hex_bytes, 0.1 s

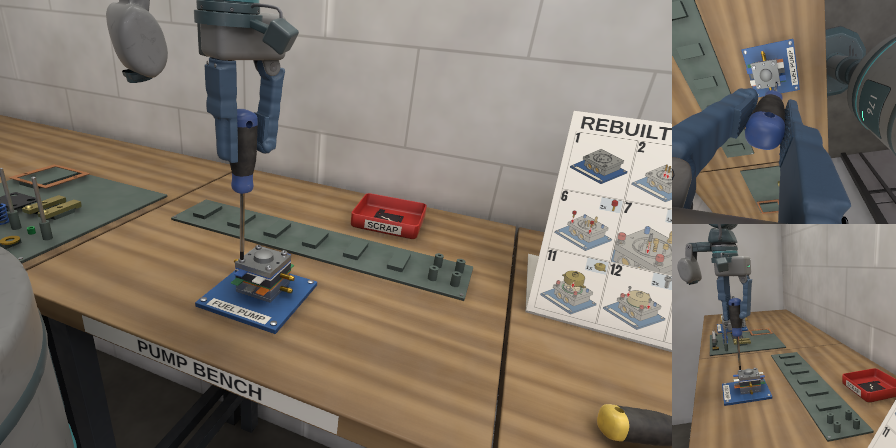R -112 155 510, -1 100 0, -76 -1 -65, 31. Base. Camera 372, 3 43 90, 100 -7 0

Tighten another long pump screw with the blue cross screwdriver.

7F181380C80580891BBFE800800800
